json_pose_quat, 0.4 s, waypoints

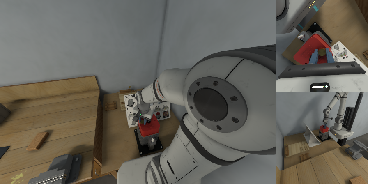R 334 30 243, 0 0 -100, 59 81 0, 25. Base. Camera 6 132 785, 75 -16 -64, -21 -98 0
{"arm": {"position": [0.334, 0.030, 0.243], "rotation": [0.001, -0.311, -0.950, -0.001], "gripper": 0.025}, "base": [0.000, 0.000, 0.000]}

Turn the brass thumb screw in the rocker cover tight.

{"arm": {"position": [0.335, 0.031, 0.244], "rotation": [0.001, -0.655, -0.756, -0.002], "gripper": 0.000}}
